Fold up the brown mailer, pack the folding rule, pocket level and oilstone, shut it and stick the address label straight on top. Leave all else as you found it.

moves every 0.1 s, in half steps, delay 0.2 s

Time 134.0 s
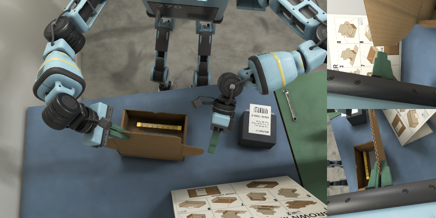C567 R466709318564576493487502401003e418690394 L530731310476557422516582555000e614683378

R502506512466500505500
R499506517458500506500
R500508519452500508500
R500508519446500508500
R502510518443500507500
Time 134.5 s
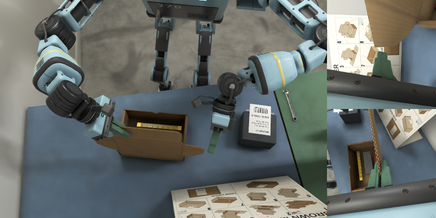C567 R466709320562575477488481403003e407695400 L530731310476557422516582555000e614683378

R501512516443500507500e443532557
R501512516445500506500e451528555
R501514516445500506500
R501514515445498506500
R503514514445498506500
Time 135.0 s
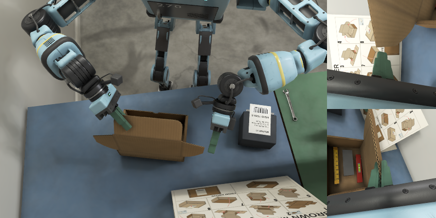C567 R467711325557558442490434425003e390703414 L530731310476557421516582555000e614682378

R502514512445498506500
R502514512445498506500
R502512512445498506500
R501512510445498506500
R502510506443498507500
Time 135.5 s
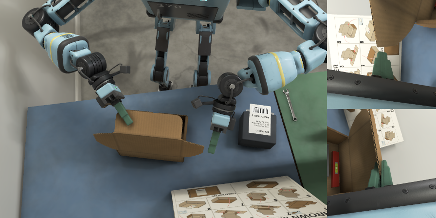C567 R467714329554525419496405468003e384717426 L530731310476557422516582555000e614683378

R501510504442500505500
R499510504442500505500
R497510505451502504500
R497506503473502501500
hold
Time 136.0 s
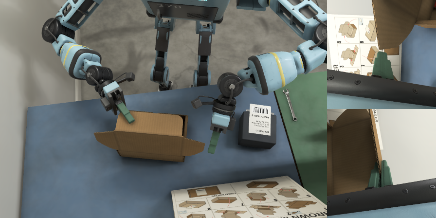C567 R468718331555490417502401514003e392742436 L530731310476557422516582555000e614683378

R500496500
hold
R502498499497500499516
hold
hold
R500504500 L500500500
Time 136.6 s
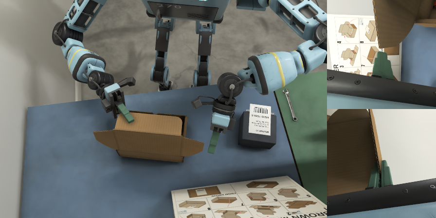C567 R467719332555477420504405530007e396749439 L530731310476557422516582555000e614683378

R493502498506500500500
R474496492522500497500
R452490489537500496500
R438488498545500495500
R433490508547504497500
